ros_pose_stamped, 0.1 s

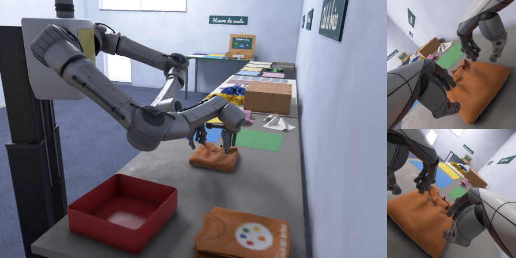R 673 -39 94, 5 21 -98, 18 96 21, 32, tips 15 28 133, 24 75 135, 6 76 135, -11 78 131. L 554 6 93, 14 15 -98, -68 -71 -21, 35, tips 15 -26 134, 25 -77 136, 7 -77 135, -11 -78 131. Base. Camera 458 -1225 586, 6 94 -33, 100 -5 3
right_pose: {position: {x: 0.6726, y: -0.0388, z: 0.0943}, orientation: {x: 0.091, y: 0.990, z: 0.107, w: 0.013}}
right_gripper: {position: 0.0315}
right_thumb: {thumb_x: 0.0148, thumb_y: 0.0275, thumb_z: 0.1335}
right_index: {index_x: 0.0245, index_y: 0.0749, index_z: 0.1352}
right_middle: {middle_x: 0.0064, middle_y: 0.0756, middle_z: 0.1349}
right_ring: {ring_x: -0.0113, ring_y: 0.0775, ring_z: 0.1314}
left_pose: {position: {x: 0.5540, y: 0.0057, z: 0.0926}, orientation: {x: -0.923, y: 0.371, z: -0.038, w: 0.097}}
left_gripper: {position: 0.0348}
left_thumb: {thumb_x: 0.0145, thumb_y: -0.0258, thumb_z: 0.1336}
left_index: {index_x: 0.0247, index_y: -0.0766, index_z: 0.1359}
left_middle: {middle_x: 0.0067, middle_y: -0.0770, middle_z: 0.1351}
left_ring: {ring_x: -0.0113, ring_y: -0.0778, ring_z: 0.1309}
base: {forward: 0.0000, left: 0.0000, turn_left: 0.000}

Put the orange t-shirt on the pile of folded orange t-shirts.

right_pose: {position: {x: 0.6682, y: -0.0559, z: 0.0787}, orientation: {x: 0.078, y: 0.990, z: 0.121, w: 0.010}}
right_gripper: {position: 0.0351}
right_thumb: {thumb_x: 0.0146, thumb_y: 0.0243, thumb_z: 0.1336}
right_index: {index_x: 0.0245, index_y: 0.0765, index_z: 0.1353}
right_middle: {middle_x: 0.0064, middle_y: 0.0762, middle_z: 0.1349}
right_ring: {ring_x: -0.0113, ring_y: 0.0775, ring_z: 0.1315}
left_pose: {position: {x: 0.5465, y: -0.0107, z: 0.0782}, orientation: {x: -0.920, y: 0.375, z: -0.045, w: 0.109}}
left_gripper: {position: 0.0358}
left_thumb: {thumb_x: 0.0138, thumb_y: -0.0246, thumb_z: 0.1337}
left_index: {index_x: 0.0249, index_y: -0.0765, index_z: 0.1363}
left_ring: {ring_x: -0.0113, ring_y: -0.0777, ring_z: 0.1309}
base: {forward: 0.0000, left: -0.0001, turn_left: 0.000}
